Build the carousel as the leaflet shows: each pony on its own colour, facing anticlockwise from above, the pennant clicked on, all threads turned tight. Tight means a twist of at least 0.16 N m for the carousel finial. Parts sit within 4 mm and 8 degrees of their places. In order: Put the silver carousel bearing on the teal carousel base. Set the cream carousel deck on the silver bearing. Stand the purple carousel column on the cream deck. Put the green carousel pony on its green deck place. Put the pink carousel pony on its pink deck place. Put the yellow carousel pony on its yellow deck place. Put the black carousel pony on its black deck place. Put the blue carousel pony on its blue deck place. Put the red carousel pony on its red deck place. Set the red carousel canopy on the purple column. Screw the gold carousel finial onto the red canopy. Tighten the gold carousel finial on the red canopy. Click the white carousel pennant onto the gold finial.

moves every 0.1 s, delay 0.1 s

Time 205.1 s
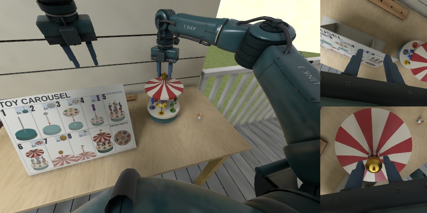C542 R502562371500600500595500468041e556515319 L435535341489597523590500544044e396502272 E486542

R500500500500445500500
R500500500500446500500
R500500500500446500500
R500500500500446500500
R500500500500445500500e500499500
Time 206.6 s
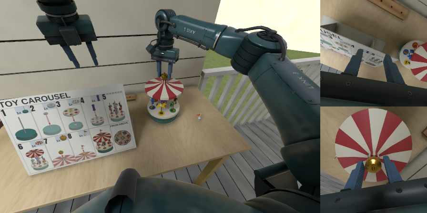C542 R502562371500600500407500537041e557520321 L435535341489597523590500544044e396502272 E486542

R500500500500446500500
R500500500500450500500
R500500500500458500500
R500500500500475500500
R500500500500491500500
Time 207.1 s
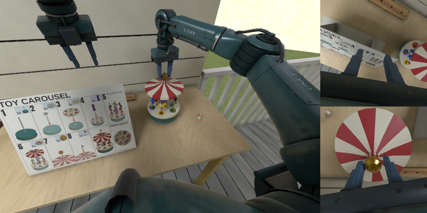C542 R502562371499600500413500452041e557521321 L435535341489597523590500544044e396502272 E486542

hold
hold
R500500500500501499460
Re499496499
R500500500500500500500
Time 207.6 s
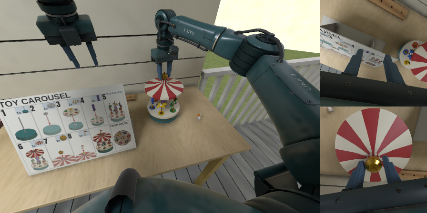C542 R502562371500600500414500449033e556521321 L435535341489597523590500544044e396502272 E486542

hold
hold
hold
R500500500500518500500
R500500500500537500500
R500500500500548501500
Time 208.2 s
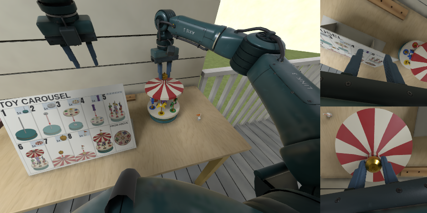C542 R502563371500600500406500466031e556521321 L435535341489597523590500544044e396502272 E486542

R500500500500552500500
R500500500500553500500
R499500500500554500500
R499500500500555500500
R499500500501555500500
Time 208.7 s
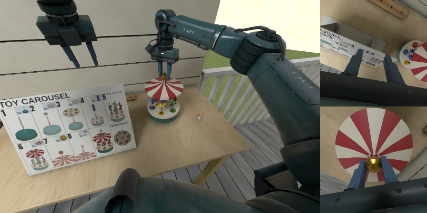C542 R502563371500600500420500560031e556520321 L435535341489597523590500544044e396502272 E486542

R499500500501554500500
R499500500500554500500
R499500500500554500500e500494498
R499500501501554500500
R499500501501554500500
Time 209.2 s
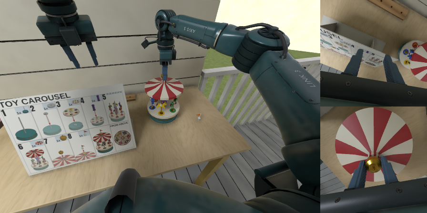C542 R502563371500600500509500600031e556518320 L435535341489597523590500544044e396502272 E486542

R499500501501554500500
R499500501501554500500
R499500501501552500500
R499500501500540500500
R499500501500526499500
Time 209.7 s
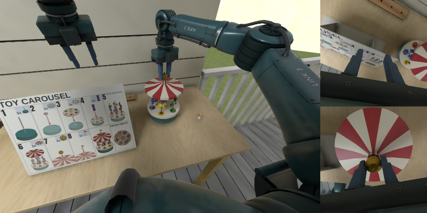C542 R502563371499600500590501543031e557517320 L435535341489597523590500544044e396502272 E486542

R499500502501519499500
R499500502501518500500
R500500502501518500500
R500500502501520500500
R500500502501533499500
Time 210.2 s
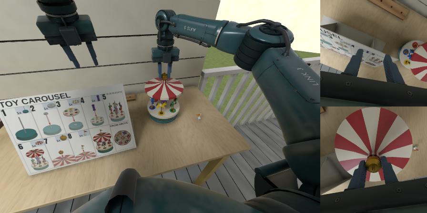C542 R502563371499600500599501512031e556516320 L435535341489597523590500544044e396502272 E486542

R500500502501544499500
R500500502501538499500
R500500502500525499500
R500500502500520499500
R500500501500518499500
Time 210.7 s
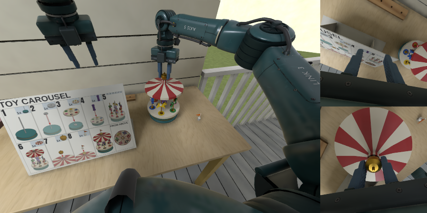C542 R502563371499600500588501453031e556516320 L435535341489597523590500544044e396502272 E486542

R500500501500518499500
R500500501500520499500
R500500501500533499500
R500500501500547499500e498493498
R501500501500553499500
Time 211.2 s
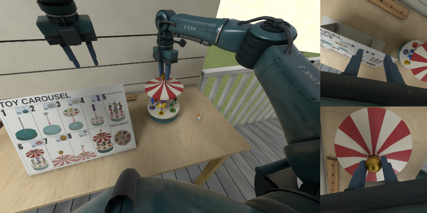C542 R502563371499600500555501417031e556515319 L435535341489597523590500544044e396502272 E486542

R501501501500554499500
R501501501500550499500
R501501501500542499510
R501501501499525500500
R500500501499509500500
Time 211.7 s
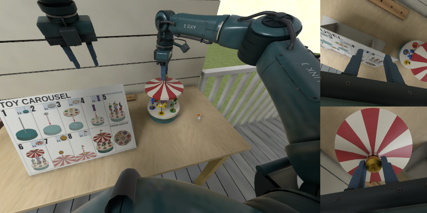C542 R502563371500600501471500404036e556512318 L435535341489597523590500544044e396502272 E486542

hold
R500500499500497500500
R500500499500482500500
R500500500500465500500
R500500500500453500500
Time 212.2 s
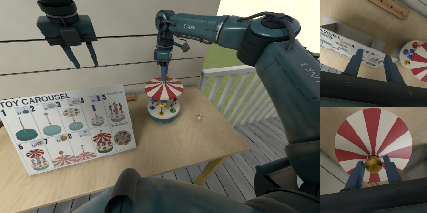C542 R502563371499600500494500400041e556513319 L435535341489597523590500544044e396502272 E486542

R500500500500448500500
R500500500500446500500
R500500500500446500500
R500500500500446500500
R500500500500445500500
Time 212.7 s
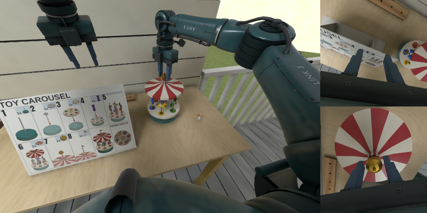C542 R502563371500600500581500441041e556516319 L435535341489597523590500544044e396502272 E486542

R500501500500446500500
R500500500500446501500
R500500500500446501500e501500500
R500500500500446500500
R500500500500446500500
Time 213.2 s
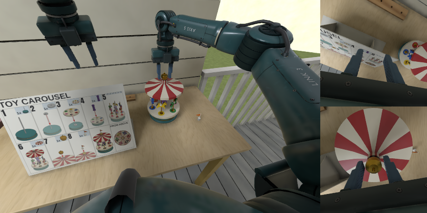C542 R502563371500600500596500529041e556517320 L435535341489597523590500544044e396502272 E486542

R500500500500446500500
R500500500500446500500
R500500500500445500500
R500500500500446500500
R500500500500446500500
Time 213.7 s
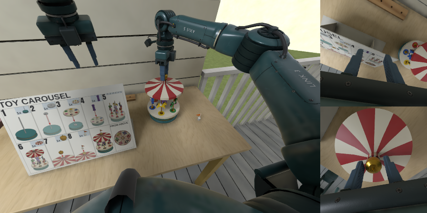C542 R502563371500600500524500597041e556518320 L435535341489597523590500544044e396502272 E486542

R500500500500446500500
R500500500500446500500
R500500500499446500500
R500500500499446500500
R500500500500445500500e500499500
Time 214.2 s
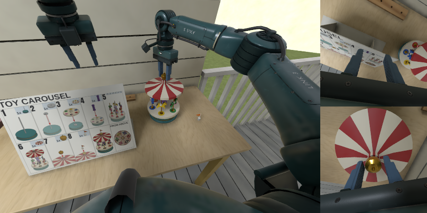C542 R502563371500600500423500564041e556520321 L435535341489597523590500544044e396502272 E486542

R500500500500445500500
R500500500500446500500
R500500500500447500500
R500500500500450500500
R500500500500457500500
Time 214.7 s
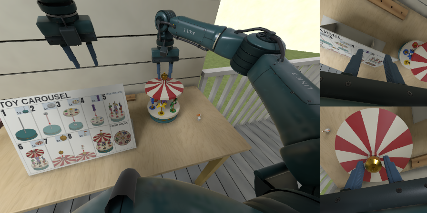C542 R502563371500600500405500469041e557521321 L435535341489597523590500544044e396502272 E486542

R500500500500475500500
R500500500500492500500
hold
hold
R500500500500500500460
hold
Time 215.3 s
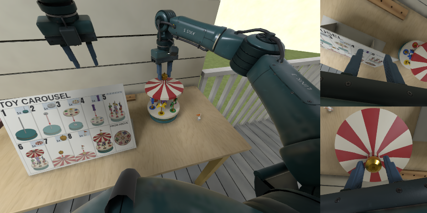C542 R502563371500600500414500449040e557521321 L435535341489597523590500544044e396502272 E486542

hold
hold
hold
hold
R500500500500518500500
R500500500500537500500
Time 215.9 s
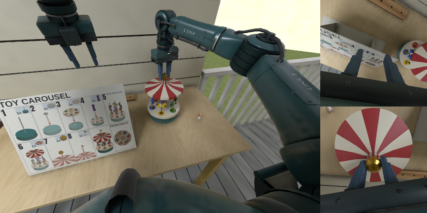C542 R502563371500600500414500449031e557521321 L435535341489597523590500544044e396502272 E486542

R500500500500548500500
R500501500500552500500
R500501500500554500500
R499501500500554500500e499495499
R499501500500554500500
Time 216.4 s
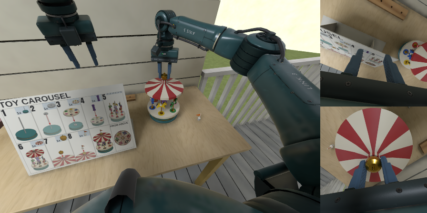C542 R502563371500600500405500532030e556521321 L435535341489597523590500544044e396502272 E486542

R499501500500554500500
R499501500500554500500
R499501500500554500500
R499501500500554500500
R499501501500554500500
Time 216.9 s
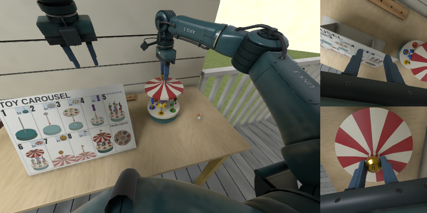C542 R502563371500600500479500598030e556519320 L435535341489597523590500544044e396502272 E486542

R499501501500554500500
R499501501500555500500
R499501501500554500500
R499501501500555500500
R499501501500554500500
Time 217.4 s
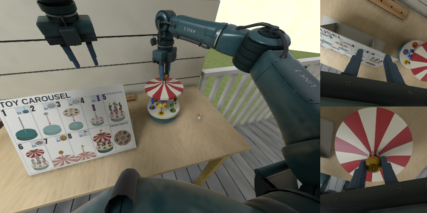C542 R502563371500600500573500569030e557518320 L435535341489597523590500544044e396502272 E486542

R499501501500554500500e499493498
R500501501500554499500
R500501502500554499500
R500501502500555499500
R500501501500555499500
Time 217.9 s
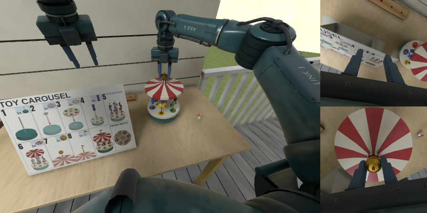C542 R502563371499600500597501474030e556515319 L435535341489597523590500544044e396502272 E486542

R500501501500554499500
R500501501500554499500
R500501501500555499500
R501501501500554500500
R501501501500550500500
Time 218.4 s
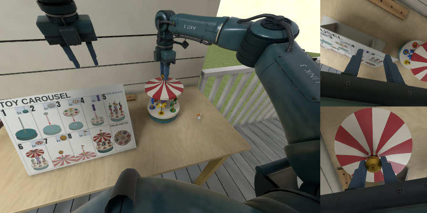C542 R502563371500600500527501404030e556514319 L435535341489597523590500544044e396502272 E486542

R501501501500542500511
R500501501500526500500
hold
hold
R500500499500497500500
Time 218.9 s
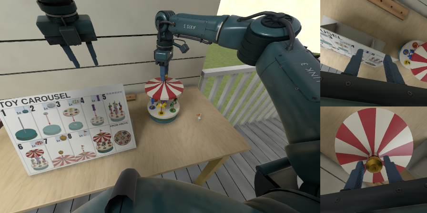C542 R502563372500600500467500406041e556513318 L435535341489597523590500544044e396502272 E486542

R500500499500482500500
R500500500500464500500
R500500501500453500500
R501500500500448500500
R500500500499446500500
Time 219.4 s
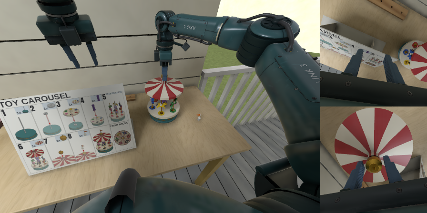C542 R502563371500600501513501401041e556514319 L435535341489597523590500544044e396502272 E486542

R500500500500446500500
R500500500500445500500
R500500500500446500500
R500500500500446500500e500500500
R500500500500446500500
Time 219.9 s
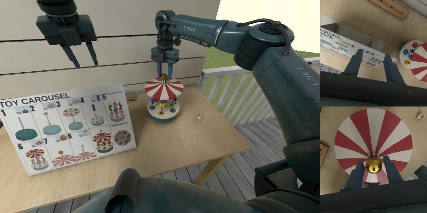C542 R502563371500600500591500459041e556516320 L435535341489597523590500544044e396502272 E486542

R500500500500446500500
R500500500500446500500
R500500500500446500500
R500500500500446500500
R500500500500445500500
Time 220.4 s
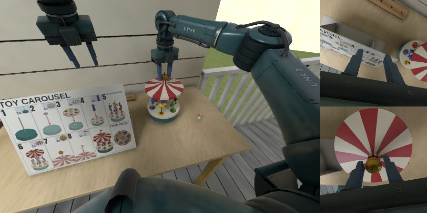C542 R502563371500600500576500565041e556518320 L435535341489597523590500544044e396502272 E486542

R500500500500446500500
R500500500499446500500
R500500500499446500500
R499500500500446500500
R500500500500446500500
